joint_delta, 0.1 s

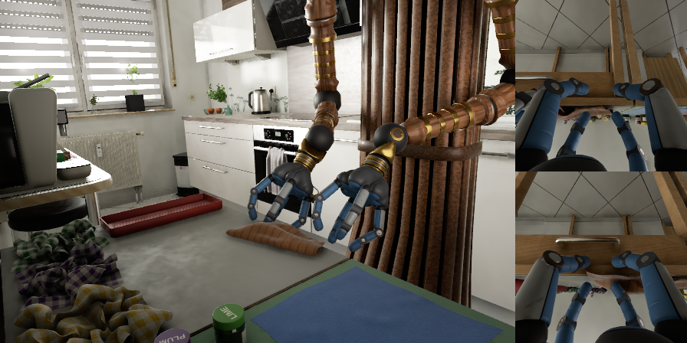R joints -34 -26 -5 110 -37 -51 8, 470 -69 763, 71 0 -71, 50 71 50, 62, tips 0 -41 179, 40 0 179, 0 41 179, -41 0 179. L joints -11 -37 -13 115 -35 -39 -7, 412 118 769, 71 -1 -71, -50 71 -50, 68, tips 0 43 179, 44 0 179, 0 -44 179, -44 0 179. Torso joints 493. Base. Camera 1007 630 1100, -58 -79 -22, -80 60 -5

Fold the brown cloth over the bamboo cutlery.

R500497499510501494496492t500504500i495500500m500496500r505500500 L500500500500500500500501i500500500m500499500r500500500 B500500500
